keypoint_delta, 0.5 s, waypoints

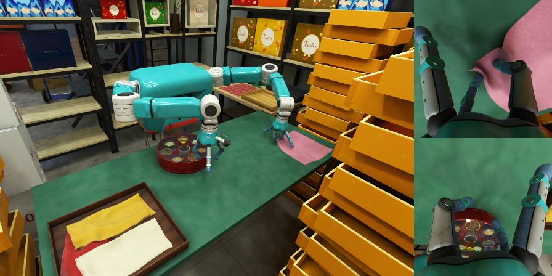R 22 517 702, 0 100 -1, -100 0 -3, 50, tips 0 -32 123, 94 0 110, 0 32 123, -92 0 112. L 413 634 1041, 0 100 0, 81 0 58, 26, tips 0 31 123, 94 0 111, 0 -9 125, -96 0 108. Base. Camera 648, 2 52 85, 100 -4 0

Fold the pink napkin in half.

R501500500504500500495500500t500500500i502500498m500500500r496500497 L501504501481500488523501518t500473487i498500502m500541467r503500503 B500500500
